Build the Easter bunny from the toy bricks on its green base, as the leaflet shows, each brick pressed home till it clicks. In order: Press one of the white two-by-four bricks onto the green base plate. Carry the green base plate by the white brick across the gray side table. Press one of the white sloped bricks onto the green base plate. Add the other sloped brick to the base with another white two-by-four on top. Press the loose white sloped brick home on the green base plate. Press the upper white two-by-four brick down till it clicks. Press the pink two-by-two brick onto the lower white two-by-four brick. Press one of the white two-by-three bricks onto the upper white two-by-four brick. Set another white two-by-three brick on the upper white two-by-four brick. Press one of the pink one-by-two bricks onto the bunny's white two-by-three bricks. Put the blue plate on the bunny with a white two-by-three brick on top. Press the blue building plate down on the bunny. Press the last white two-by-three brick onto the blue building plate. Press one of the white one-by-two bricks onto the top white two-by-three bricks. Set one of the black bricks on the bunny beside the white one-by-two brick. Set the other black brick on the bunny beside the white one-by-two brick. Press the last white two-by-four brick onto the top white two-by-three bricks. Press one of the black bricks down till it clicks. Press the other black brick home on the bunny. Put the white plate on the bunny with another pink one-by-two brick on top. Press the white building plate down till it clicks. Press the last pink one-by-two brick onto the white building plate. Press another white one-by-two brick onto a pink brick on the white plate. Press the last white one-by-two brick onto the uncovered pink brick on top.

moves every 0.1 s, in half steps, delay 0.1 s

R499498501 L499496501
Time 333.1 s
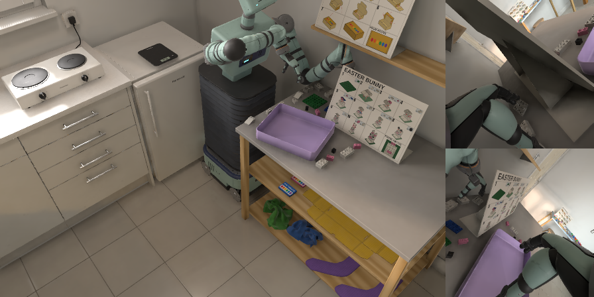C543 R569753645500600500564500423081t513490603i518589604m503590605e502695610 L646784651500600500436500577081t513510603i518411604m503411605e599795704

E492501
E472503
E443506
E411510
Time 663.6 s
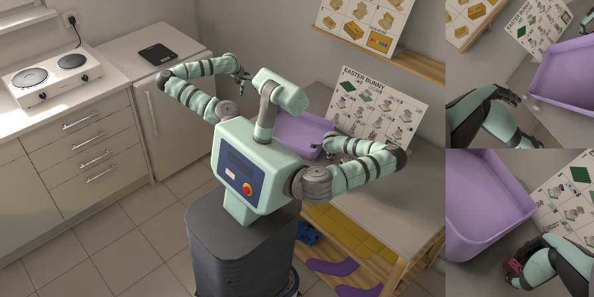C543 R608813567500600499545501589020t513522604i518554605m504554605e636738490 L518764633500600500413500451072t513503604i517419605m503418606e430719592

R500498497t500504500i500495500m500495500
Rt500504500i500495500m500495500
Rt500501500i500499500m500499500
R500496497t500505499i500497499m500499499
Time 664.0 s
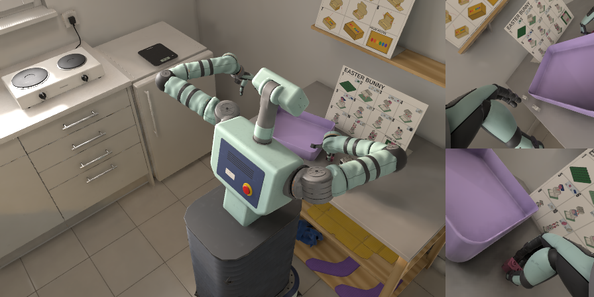C543 R608813567500600499545501589013t513524605i518550606m504549606e636738490 L518764633500600500413500451072t513503604i517419605m503418606e430719592

R498484496t501509497i500495498m500498498
R501466493502496501500t501511497i500494498m500497498e504472493
R507438482502482501500
R510414469500466500500t500511497i499493497m500495498
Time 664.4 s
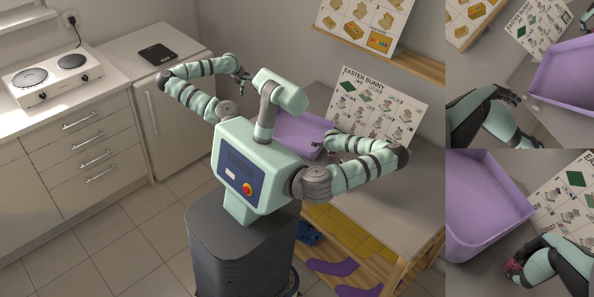C543 R608808566499600499542501591011t513526604i518550605m504550605e636735489 L518764633500600500413500451072t513503604i517419605m503418606e430719592

R516398453498450499500
R522392440497436500500
R524394437499430502500
R525402440499430502500
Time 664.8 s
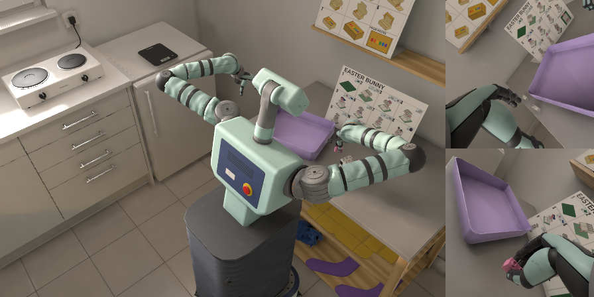C543 R612786555501600498503502600011t513526604i517549605m503549605e639719471 L518764633500600500413500451072t513503604i517419605m503418606e430719591

R522430443499434502500
R520466449497440503500
R514504465496458502500
R507530480497478500500
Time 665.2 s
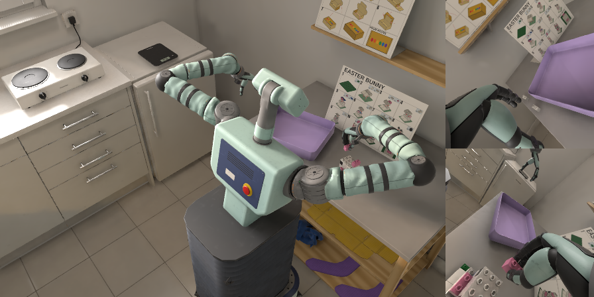C543 R617774544501600498457502590011t513526604i517549605m503549605e638715454 L518764632500600500413500451072t513503604i517419605m503418606e430719592

R503532490499490502500
R501522496
R498510496
hold
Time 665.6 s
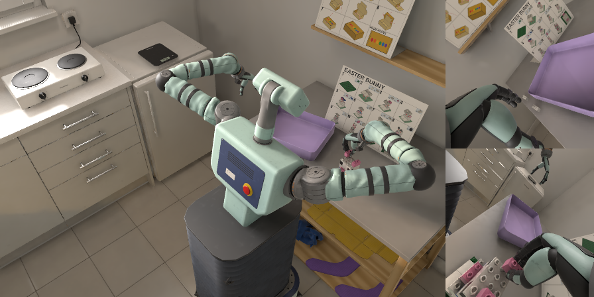C543 R617781542501600497451503587011t513526604i517549605m503549605e639720454 L518764633500600500413500451072t513503604i517419605m503418606e430719592

hold
hold
R501502498
R503508497
R501508496
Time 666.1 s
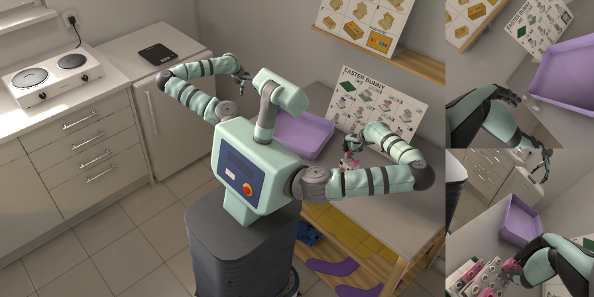C543 R618782542501600497451503587011t513526604i517549605m503549605e639720454 L518764633500600500413500451072t513503604i517419605m503418606e430719592

R501506496
hold
hold
R500504497t501515495i500491497
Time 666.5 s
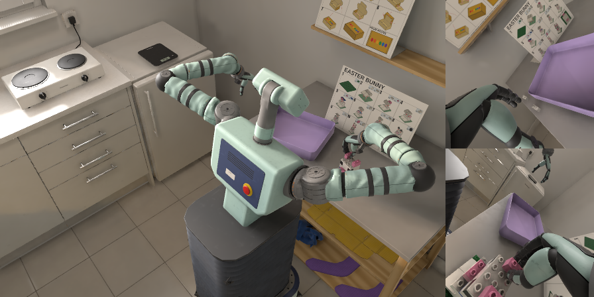C543 R618783542501600497451503587011t513526604i517549605m503549605e640721453 L518764633500600500413500451072t513503604i517419605m503418606e430719592

R500508497t503524490i500485494m500492497
R500510497t504532485i499480491m501489495
R500510497
hold
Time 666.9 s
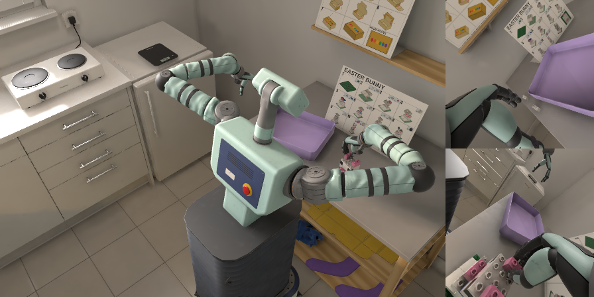C543 R618784542501600497451503587009t513527604i519549605m504548605e640722454 L518764633500600500413500451072t513503604i517419605m503418606e430719592

R498508496500500500500t503531484
R498504496
R498498496
hold
hold
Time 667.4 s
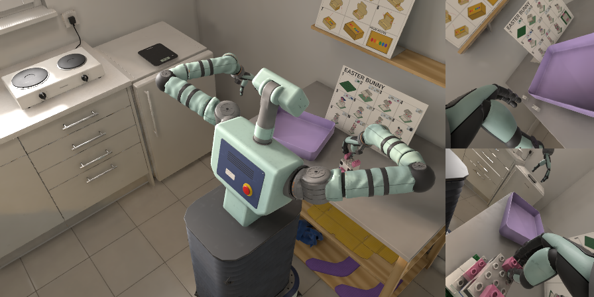C543 R618784542501600497452503587009t513527604i519549605m505549605e640722453 L518764633500600500413500451072t513503604i517419605m503418606e431719592

hold
Lm500501500
Lt500502500i499498500m500512498
Lt500504500i497495500m500534485
Lt500506499i496494499m501539469
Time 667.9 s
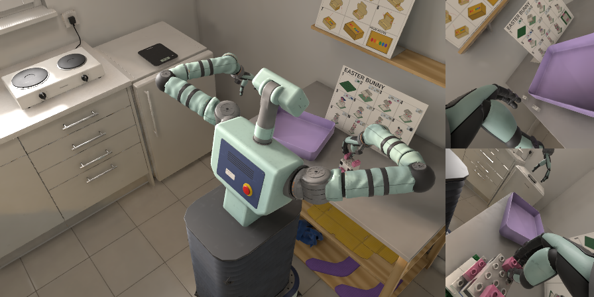C543 R618784542501600498451503587009t513527604i519549605m505549605e640722453 L518764633500600500413500451070t513504604i517417605m503427604e430719592

Lt500505499i496495499m502529461
Li498498499
hold
hold
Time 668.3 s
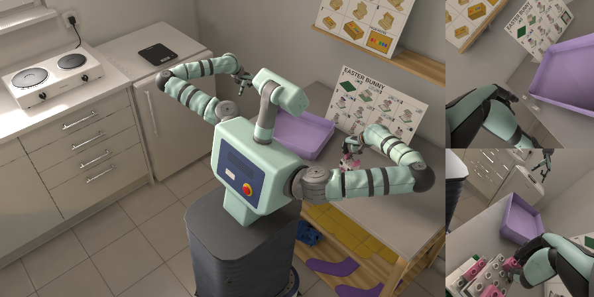C543 R618784542501600498451503587009t513527604i519549605m505549605e640722453 L518764633500600500413500451060t513510603i513413605m505463564e430719592

Rt504531485i497480490
Rt502517494i498489496m499494498 L504504501500498500500t500495501i500506500
Rt499500500i501500500m500499500 L512514508500494500500t500490501i500511500
Rt500499500i501501500m500501500 L526534522500486500500t500488501i500512500
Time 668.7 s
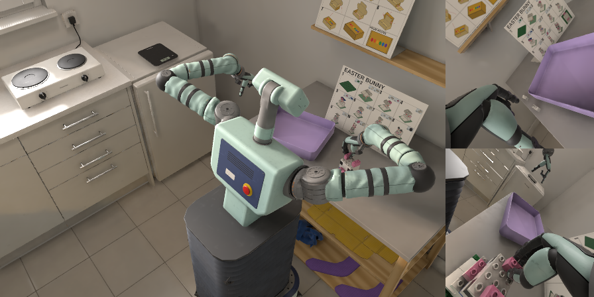C543 R618784542501600498451503587010t513526604i519549605m504549605e640722453 L519765633500600500413500450054t513507604i513418606m505464563e431719592

Rt500499500i501502500m501502500 L543556536502476501500t500488500i500511500
R501492498t500499500i500502500m501502500 L555572546503472500500t500489500i500506500
R501480498t500498500i500502500m500503500 L561582552501474498500t500495500i500505500
R502466491t500495500i499506500m500506500 L563586553501478498500t500496500
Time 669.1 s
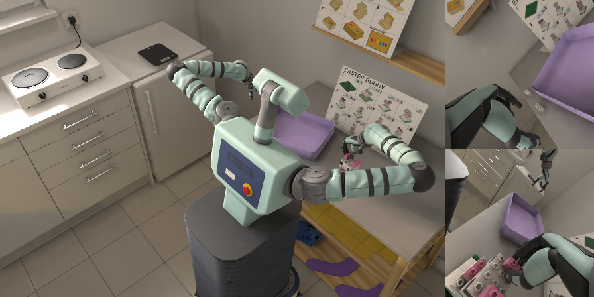C543 R618783542501600497451503587015t513524604i520552605m505551606e640721453 L529780642500600499423499436034t513493605i513430605m505464563e441716603

R507454480t500496500m499506500 L561584552503482500500t500497500
R516454459t500498500i499504500 L555578544503488500500t500501500
R530462431502502501500i499501500e481484429 L543570533504492498500t500497500i500505500m500500499e576522543
R541472411502512501500t500501500e472486409 L527556520504494498500t500499500i500501500
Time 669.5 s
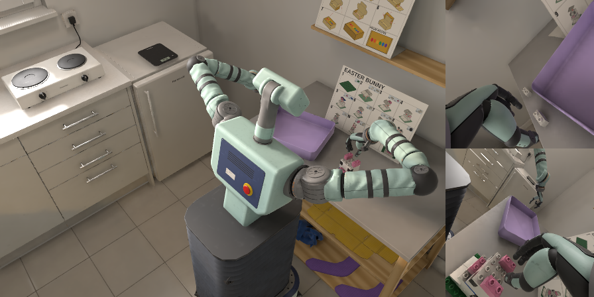C543 R621775535501600498452503587025t513520604i519557605m504558606e638718447 L542799653499600499431499427031t513491605i513432605m505464563e461719618

R544480401502526501500i499500500e460488398 L512532508t500496500i500503500
R545482397500540500500 L503514500t500499500i500498500
R547484398500554500500 L498504499
R548484399499562502500
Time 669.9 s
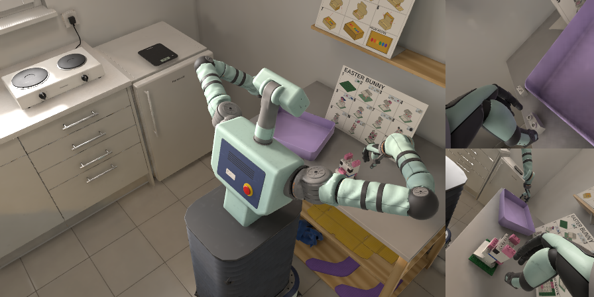C543 R631770514501600500474501597024t513521604i518557605m504558606e628715424 L545806655500600500433500426027t513488605i513434605m505464562e468722622

R547484398497566500500
R547484401497566500500
R547484401499566502500
R546484402498564499500
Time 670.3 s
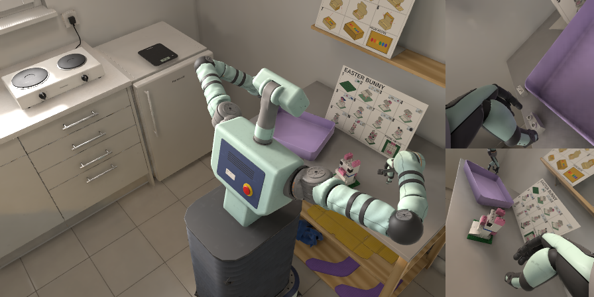C543 R641767492499600499524501597024t513521604i518557605m504558606e610714404 L545806655500600500433500426028t513489605i513433605m505464562e468722622

R542486410498560499500
R534488426497550500500e455500475
R523490451497532500500
R512494473500518500500
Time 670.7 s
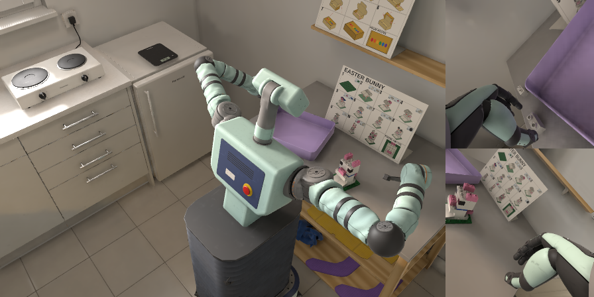C543 R649764474499600499561501579024t513521604i518557605m504558606e596714395 L545806655500600500433500426028t513489605i513433605m505464562e468722622

R505498488
hold
R498496499498500499500
hold
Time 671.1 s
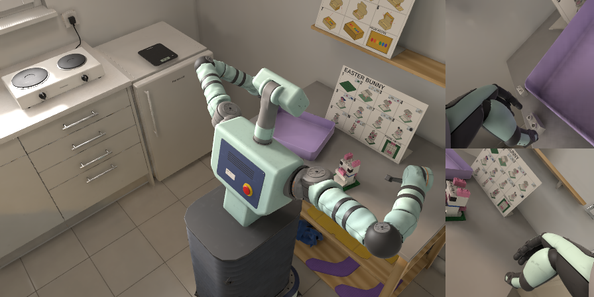C543 R651764472499600499565501576024t513521604i518557605m504558606e593714394 L545806655500600500433500426028t513489605i513433605m505464562e469722622

hold
R498498499
L498498499
L498504499
L498512499
L498522499
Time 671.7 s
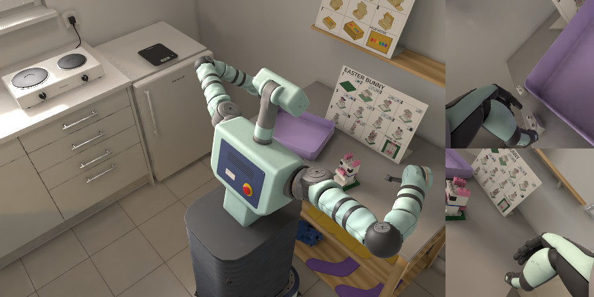C543 R651764472499600499565502576024t513521604i518557605m504558606e594713394 L545807655500600501433500426028t513489605i513433605m505464562e469722622

L497528497500502500500
L497524497
L497514497
L497506497
